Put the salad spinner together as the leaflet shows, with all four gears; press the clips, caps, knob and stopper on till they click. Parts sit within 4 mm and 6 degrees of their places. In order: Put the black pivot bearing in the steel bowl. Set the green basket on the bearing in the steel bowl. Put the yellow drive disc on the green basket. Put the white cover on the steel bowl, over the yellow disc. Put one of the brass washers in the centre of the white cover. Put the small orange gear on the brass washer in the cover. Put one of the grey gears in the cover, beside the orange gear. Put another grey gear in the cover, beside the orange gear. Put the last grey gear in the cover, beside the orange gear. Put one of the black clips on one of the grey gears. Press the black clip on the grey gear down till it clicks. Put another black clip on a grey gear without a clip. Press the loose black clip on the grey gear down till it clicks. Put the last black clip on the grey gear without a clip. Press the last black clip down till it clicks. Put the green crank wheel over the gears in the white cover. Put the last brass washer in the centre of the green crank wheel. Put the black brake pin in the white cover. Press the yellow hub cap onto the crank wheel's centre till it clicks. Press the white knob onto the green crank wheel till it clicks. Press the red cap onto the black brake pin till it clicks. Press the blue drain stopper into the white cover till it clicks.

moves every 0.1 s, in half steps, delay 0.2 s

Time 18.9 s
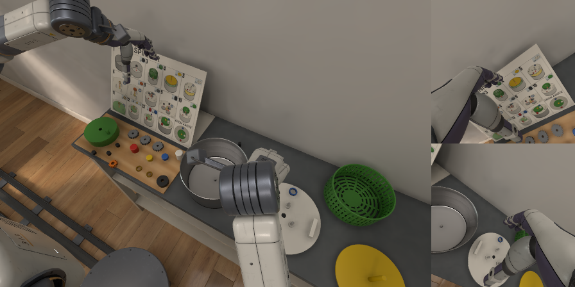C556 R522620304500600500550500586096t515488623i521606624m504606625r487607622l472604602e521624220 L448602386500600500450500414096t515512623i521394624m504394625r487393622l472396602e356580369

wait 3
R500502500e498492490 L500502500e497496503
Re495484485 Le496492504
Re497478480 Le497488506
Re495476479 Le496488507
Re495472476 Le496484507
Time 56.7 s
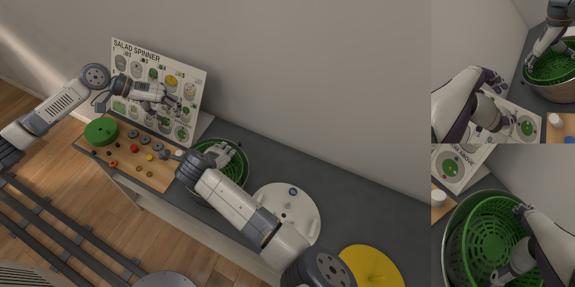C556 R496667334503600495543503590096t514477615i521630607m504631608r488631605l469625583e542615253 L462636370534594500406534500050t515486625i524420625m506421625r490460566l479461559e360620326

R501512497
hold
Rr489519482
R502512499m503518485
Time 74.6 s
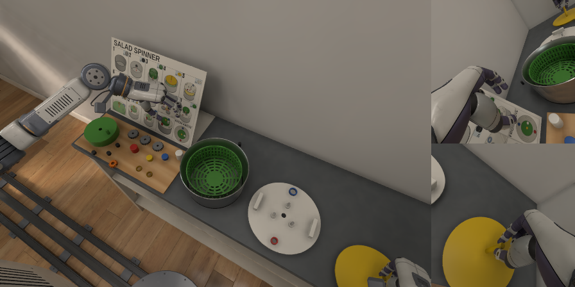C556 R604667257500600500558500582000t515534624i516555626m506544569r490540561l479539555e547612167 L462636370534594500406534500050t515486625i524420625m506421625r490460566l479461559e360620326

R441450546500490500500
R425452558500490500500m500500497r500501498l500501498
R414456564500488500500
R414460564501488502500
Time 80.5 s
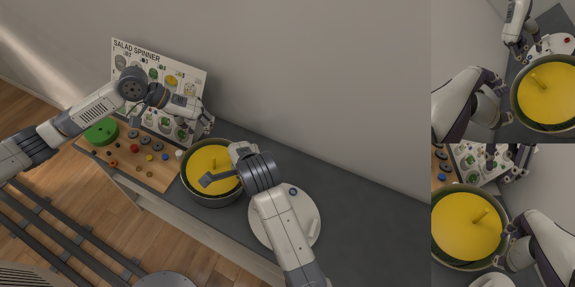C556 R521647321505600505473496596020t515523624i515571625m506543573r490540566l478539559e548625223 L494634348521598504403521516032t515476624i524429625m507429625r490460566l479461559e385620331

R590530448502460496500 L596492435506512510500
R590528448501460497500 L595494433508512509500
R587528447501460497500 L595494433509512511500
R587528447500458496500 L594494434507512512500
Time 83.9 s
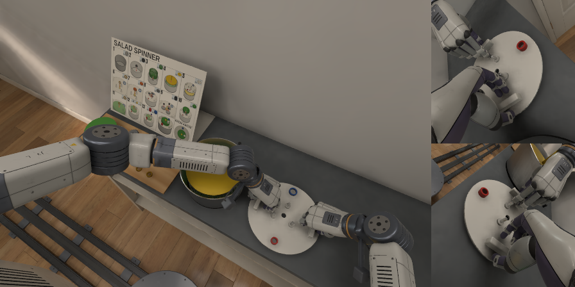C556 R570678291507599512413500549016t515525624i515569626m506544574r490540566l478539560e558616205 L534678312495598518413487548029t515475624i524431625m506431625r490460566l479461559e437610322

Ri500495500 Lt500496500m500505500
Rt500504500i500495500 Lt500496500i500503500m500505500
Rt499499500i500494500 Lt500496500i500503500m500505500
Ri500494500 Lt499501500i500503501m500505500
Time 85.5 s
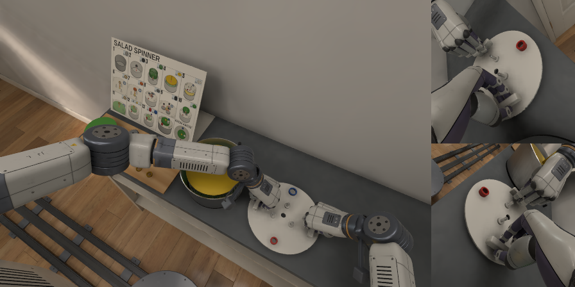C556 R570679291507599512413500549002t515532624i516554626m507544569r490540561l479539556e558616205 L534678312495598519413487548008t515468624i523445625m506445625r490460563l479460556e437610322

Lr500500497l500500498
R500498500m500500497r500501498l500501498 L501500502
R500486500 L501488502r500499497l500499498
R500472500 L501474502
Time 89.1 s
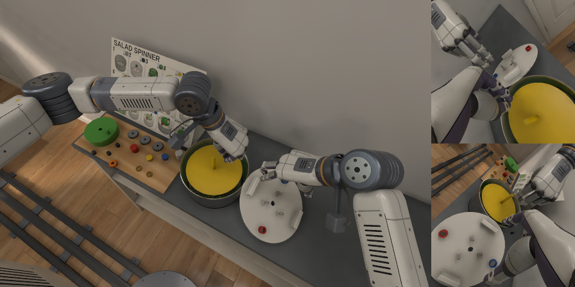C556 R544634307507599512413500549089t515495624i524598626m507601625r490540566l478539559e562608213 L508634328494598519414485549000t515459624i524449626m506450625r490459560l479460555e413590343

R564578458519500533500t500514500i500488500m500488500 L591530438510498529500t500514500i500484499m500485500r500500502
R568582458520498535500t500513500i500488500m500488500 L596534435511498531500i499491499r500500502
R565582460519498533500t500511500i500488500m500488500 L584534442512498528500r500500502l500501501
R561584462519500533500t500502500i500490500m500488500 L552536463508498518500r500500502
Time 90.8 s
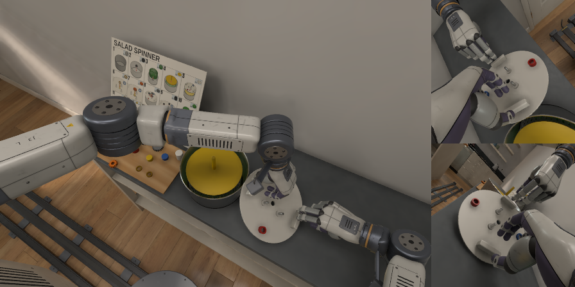C556 R565668294464586536424450542035t515522624i524572625m506571625r490540566l478539559e554621209 L532646312465590527421457544034t515478624i524429625m506429625r490460566l479461560e450588321

R486532512 L486530515501502497500e485510514
R486530512499500498500 L486532515
R487526510 L486528512
R489522509 L490524506
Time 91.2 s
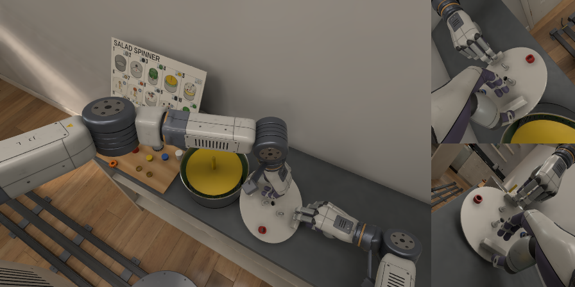C556 R563673295464586536424451542035t515522624i524572625m506571625r490540566l478539559e552623211 L529651315467590528421457545034t515478624i524429625m506429625r490460566l479461560e447590323

R492518507 L493516504
R496512505 L494512506
R497508502 L496508505
hold
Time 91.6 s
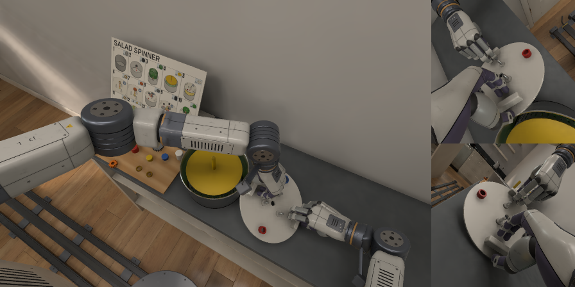C556 R561677297464586536424451542035t515522624i524572625m506571625r490540566l478539559e551624213 L528655316467590528421457545034t515478624i524429625m506429625r490460566l479461560e446592324

hold
hold
Rt500505500i500495500m500495500 Lt500495500i500505500m500505500
hold
Rt500505500i500495500m500495500 Lt500495500i500505500m500505500
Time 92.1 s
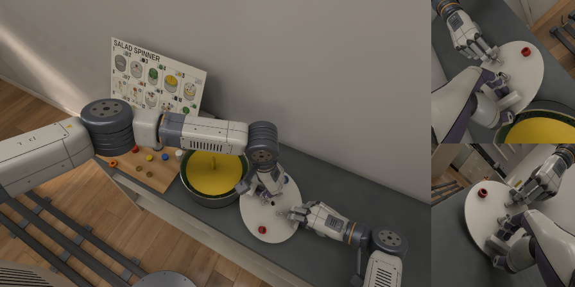C556 R561678297464586536424451542032t515523624i524571625m506570625r490540566l478539559e550624213 L527656316467590528421457545032t515477624i524430625m506430625r490460566l479461560e446592324

Rt500505500i500495500m500495500 Lt500501500i500505500m500505500
Rt500504500i500495500m500495500 Li500505500m500505500
Rt500504500i500495500m500495500 Li500505500m500505500
Rt500504500i500495500m500495500 Li500505500m500505500
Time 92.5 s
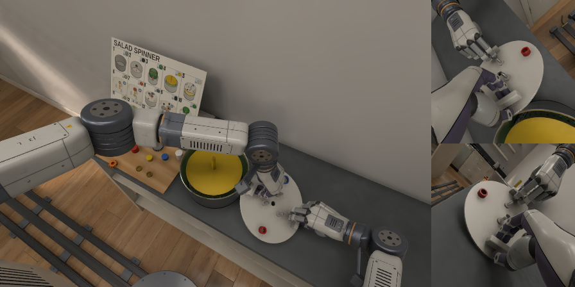C556 R561678297464586536424451542019t515529625i524564625m506563625r490540566l478539559e550624213 L527656316467590528421457545023t515474624i524437625m506437625r490460566l479461560e446592324

Rt499505500i500495500m500495500 Li500505500m500505500
Rt499505500i500495500m500494500 Li500501500m500503500
Rt499500500i500494500m500499500 Lt501493499i499502499m500502499l500500499
Rt501509497i499496498m499496497 Lt501485497i498506498m499505497r500500498l500500497
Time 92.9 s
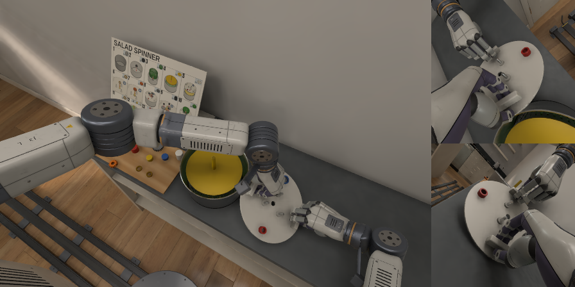C556 R561677297464586536424451542010t515533625i524558626m507558626r490540566l478539559e550624213 L528656316467590528421457545020t515475624i524441626m507441626r490460566l479461560e446592324

Rt502518493i498493496m499492495r500500497l501500498 Lt502478494i498510496m499509495r500500497
Rt503524490i497490495m499489494 Lt501482494i498510496m499510495r500500497l501500497
Rr500500497l501500497 Lt502483494i498512496m500511495r500500497
Rt502521492i498489496r500500497 Lr500500497l501499498
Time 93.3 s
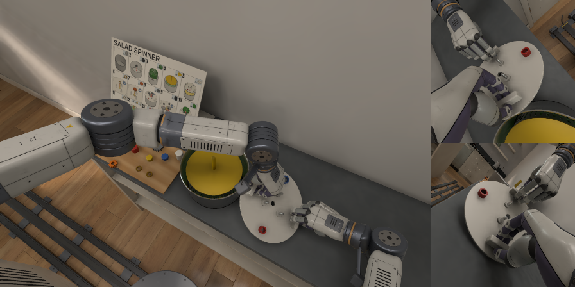C556 R561678297464586536424451542008t515535624i523558625m506558625r490540563l479539558e550625213 L528656316467590528421457545008t516465623i523442625m506442625r490460563l479461557e446592324

Rm500488495l501500497 Lr500500497l500500498
Rr500500497 Lr500500497l500500498
Ll500500498
Rr499500497l500500498 Lr500499498l500499498
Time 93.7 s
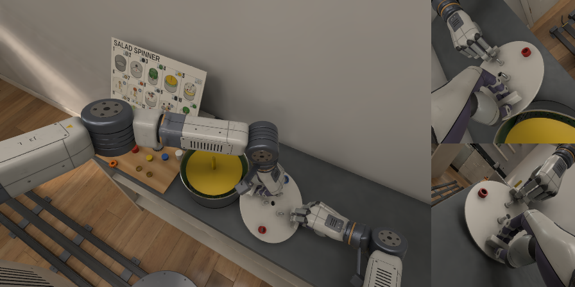C556 R561678297464586536424451542008t515535624i523558625m507558625r491540560l480539555e550625213 L528656316467590528421457545008t516465623i523443625m507443625r491460560l479460554e446592324

R500498500 L500498500
R502492499 L500492500
R503484498r500501499l500501499 L502484499r499499499l500499499
R502476496 L503474498
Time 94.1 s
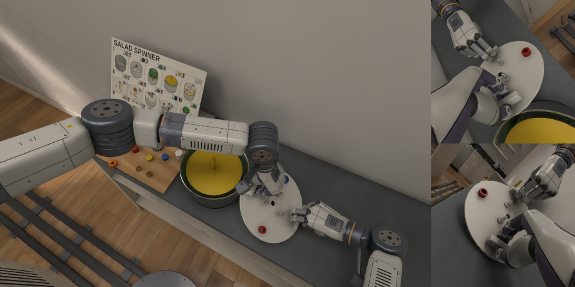C556 R561677297464586536424451542008t515535624i523558625m507558625r490540558l479539553e550624213 L528655316467590528421457545008t516466623i523443625m507443625r491459558l479459552e446592324

R502468496499500498500 L501468497499500498500
R502450499495500491500r500501499l500501499e521478472 L495462503493500492500r500499499
R498434501488500484500 L485460511486500485500
R493422504482500478500 L480460517482500478500
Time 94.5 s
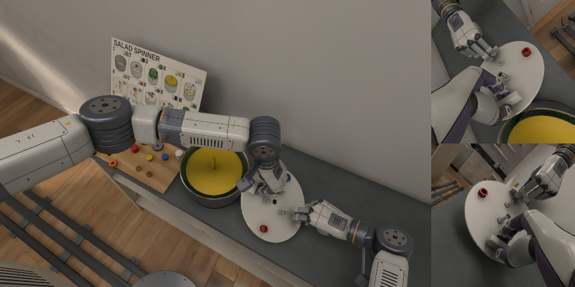C556 R561671297466587535423453542008t515535624i523558625m507557625r490541557l479540552e552622210 L528650316469591526421460545008t516466623i523443625m507443625r490459557l478458551e445590326

R491424505482500478500r500502499l500501499 L477464516482500478500
R493448504489500485500 L484476512489500485500
L493490504494500494500
hold
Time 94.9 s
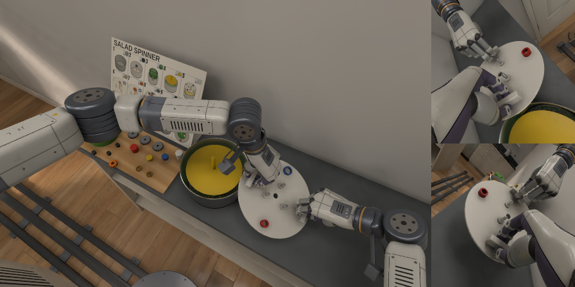C556 R560657297479594525417469546008t515535624i523558625m507557625r490543556l478542551e558615205 L524643318481597517416476549008t516466623i523443625m507443625r490458556l478458551e434592333

hold
hold
R497478502494500494500 L491488505496500493500
R491456505489500488500 L484480509490500487500
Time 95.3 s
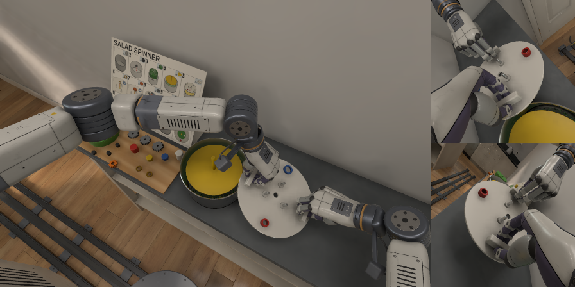C556 R561657297479594525417469547008t515535624i523558625m507557625r490543556l478542551e558615205 L525643318482597516416476549008t516466623i523443625m507443625r490458556l478458551e434592333

R488436507484500481500 L479472515484500481500e451506526
R483426510481500476500 L475468517481500479500
R475420517479500473500 L469470523478500474500
R466422522479500473500 L459476526479500473500
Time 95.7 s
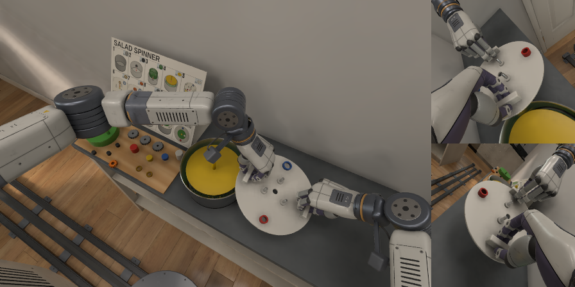C556 R559646298490598516414483549008t515535624i523558625m507557625r490543556l478542551e561610206 L522638320493600507414490550008t516466623i523443625m507443625r490458556l478458551e425594338

R455442526485500483500 L451478531486500480500
R448462530493500492500 L447478533
R446484531 L445486532
R446494534 L443494533
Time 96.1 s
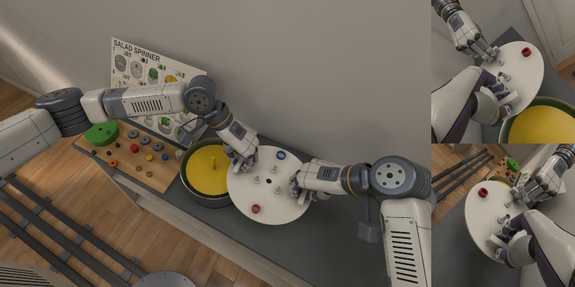C556 R551634303503600506413500550008t515535624i523558625m507558625r490543556l478542551e563606213 L513634326507600497414507551008t516466623i523443625m507443625r490458556l478458551e410598341

R443500533 L441498534
R442500536 L440500537
R442500536 L440500537
R441502534 L439500535e444494507
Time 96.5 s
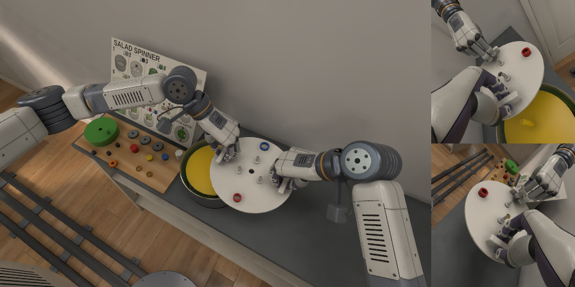C556 R540634310503600506413500550008t515535624i523558625m507558626r490543556l478542551e561608220 L502633332506600497414507551008t516466623i523443625m507443625r490458556l478458551e399599343

R441500534m498488494e487506538 L439500535e445492504
R443500533e488504539 L441500534e446494503
R441500534 L440500537
R443502533 L442500536
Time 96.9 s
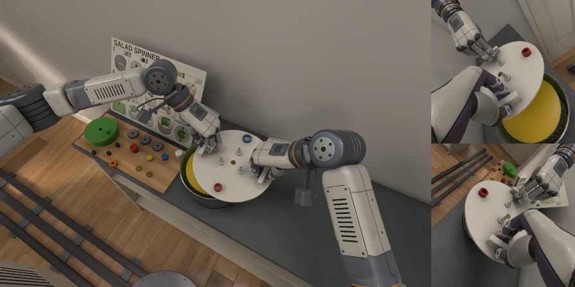C556 R528634317503600506413500550008t515535624i523558625m506558625r490543556l478542551e558609228 L490633339507600497414507551008t516466623i523443625m507443625r490458556l478458551e388598344

R451500531 L449500532
R462502522 L460500523
R479502512 L477500511
hold
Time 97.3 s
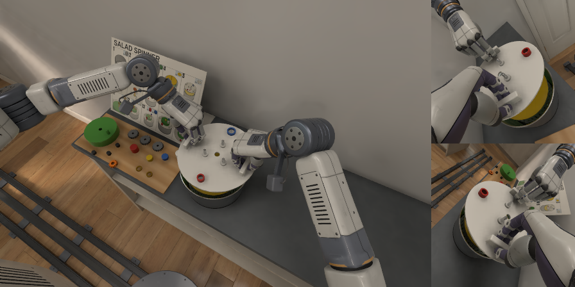C556 R518634323503600506413500550008t515535624i523558625m506558625r490543556l478542551e555611236 L480633346506600497414507551008t516466623i523443625m507443625r490458556l478458551e380597344

L500498500
hold
hold
R502508499498500501500 L500508500498498501500
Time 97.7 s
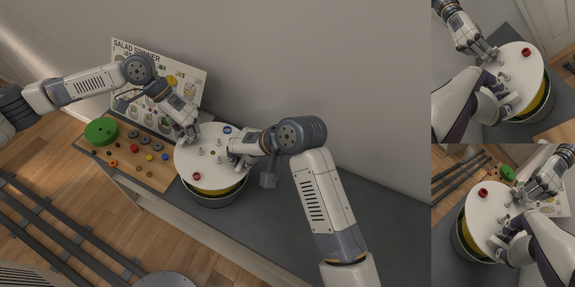C556 R517634323503600506413500550008t515535624i523558625m506558625r490543556l478542551e555611237 L479633346506600497414507551008t516466623i523443625m507443625r490458556l478458551e379597344

R502516496 L502516499
R502520496 L502520499498500501500
R503518498498500501500 L502516499
R503516498 L501514497
